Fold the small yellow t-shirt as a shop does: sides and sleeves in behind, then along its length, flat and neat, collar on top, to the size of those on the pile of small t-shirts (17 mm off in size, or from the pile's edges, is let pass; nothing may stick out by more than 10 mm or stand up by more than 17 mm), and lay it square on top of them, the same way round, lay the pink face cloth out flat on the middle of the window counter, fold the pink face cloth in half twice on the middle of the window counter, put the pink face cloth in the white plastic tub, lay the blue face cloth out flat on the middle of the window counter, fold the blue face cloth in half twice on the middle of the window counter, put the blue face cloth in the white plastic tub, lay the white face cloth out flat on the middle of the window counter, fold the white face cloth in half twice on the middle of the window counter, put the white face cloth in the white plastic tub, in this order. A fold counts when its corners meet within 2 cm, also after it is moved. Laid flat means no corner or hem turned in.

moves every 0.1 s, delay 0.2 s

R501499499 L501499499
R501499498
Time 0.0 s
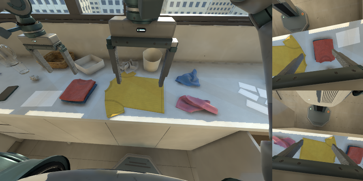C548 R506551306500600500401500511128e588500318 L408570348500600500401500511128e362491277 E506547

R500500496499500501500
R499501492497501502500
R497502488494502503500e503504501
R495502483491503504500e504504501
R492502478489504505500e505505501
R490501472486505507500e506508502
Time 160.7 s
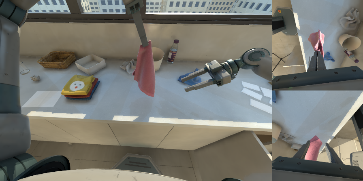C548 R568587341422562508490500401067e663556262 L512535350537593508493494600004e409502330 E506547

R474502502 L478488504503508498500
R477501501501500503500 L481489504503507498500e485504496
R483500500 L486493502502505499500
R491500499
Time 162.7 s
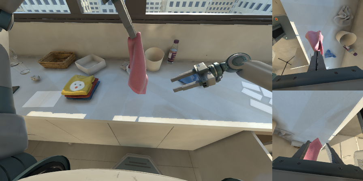C548 R555589342418557508490500401070e661559268 L501529353541591508507488599004e400505327 E506547

hold
hold
hold
hold
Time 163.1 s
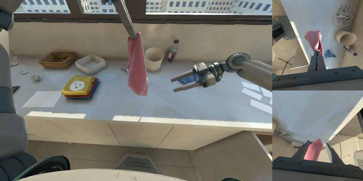C548 R555589342418557508490500401070e661559268 L501529353541591508507488599004e400505327 E506547

hold
hold
hold
hold
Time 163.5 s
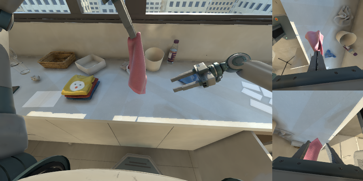C548 R555589342418557508490500401070e661559268 L501529353541591508507488599004e400505327 E506547

hold
hold
hold
hold
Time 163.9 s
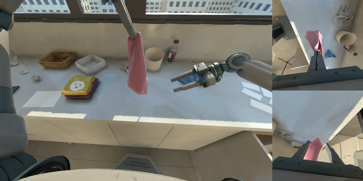C548 R555589342418557508490500401070e661559268 L501529353541591508507488599004e400505327 E506547

hold
hold
hold
hold
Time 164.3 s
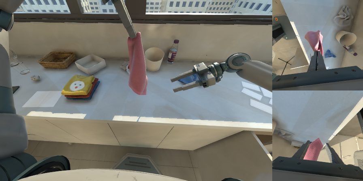C548 R555589342418557508490500401070e661559268 L501529353541591508507488599004e400505327 E506547

hold
hold
hold
hold
